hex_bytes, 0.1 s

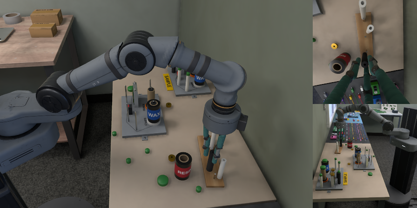R 187 626 522, 0 100 -1, 80 0 60, 28. Base. Camera 718, 0 62 78, 100 0 0

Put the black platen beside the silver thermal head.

800800808800800800CC6800800800
